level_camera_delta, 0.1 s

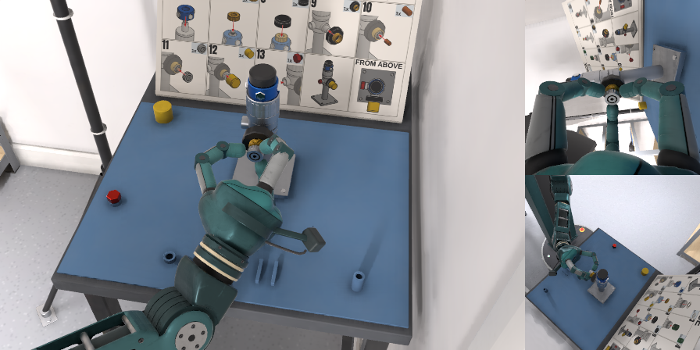R -10 513 511, 18 0 98, -63 76 12, 25, tips 0 -21 136, 18 10 136, -19 11 136. Base. Camera 613, 0 74 67, 100 1 0

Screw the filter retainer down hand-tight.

R500500500498500483503t500499500i502501500m499500500 B500500500
